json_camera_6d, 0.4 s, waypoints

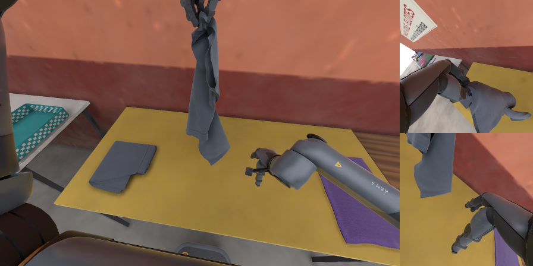R 219 137 568, 1 66 75, 16 -74 65, 96, tips 17 -10 123, 29 102 125, 6 103 125, -18 104 121. L 12 -274 355, 0 67 74, 74 50 -45, 0, tips 16 -43 122, 24 -58 125, 6 -57 124, -13 -51 121. Base. Head 9 49. Camera 963, 0 -66 -75
{"right": {"position": [0.219, 0.137, 0.568], "rotation": [-0.987, -0.115, 0.114, 0.161, -0.745, 0.647], "gripper": 0.096, "thumb": [0.017, -0.010, 0.123], "index": [0.029, 0.102, 0.125], "middle": [0.006, 0.103, 0.125], "ring": [-0.018, 0.104, 0.121]}, "left": {"position": [0.012, -0.274, 0.355], "rotation": [0.670, -0.554, 0.495, 0.743, 0.497, -0.449], "gripper": 0.000, "thumb": [0.016, -0.043, 0.122], "index": [0.024, -0.058, 0.125], "middle": [0.006, -0.057, 0.124], "ring": [-0.013, -0.051, 0.121]}, "base": [0.000, 0.000, 0.000], "head": [0.151, 0.850]}

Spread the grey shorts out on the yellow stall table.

{"right": {"position": [0.207, 0.141, 0.567], "rotation": [-0.988, -0.109, 0.108, 0.153, -0.746, 0.648], "gripper": 0.096, "thumb": [0.017, -0.009, 0.123], "index": [0.029, 0.103, 0.125], "middle": [0.006, 0.103, 0.125], "ring": [-0.018, 0.104, 0.121]}, "left": {"position": [0.014, -0.275, 0.354], "rotation": [0.499, -0.650, 0.573, 0.866, 0.372, -0.333], "gripper": 0.000, "thumb": [0.020, -0.066, 0.110], "index": [0.023, -0.039, 0.117], "middle": [0.006, -0.048, 0.120], "ring": [-0.013, -0.051, 0.121]}, "base": [0.000, 0.000, 0.000], "head": [0.168, 0.840]}
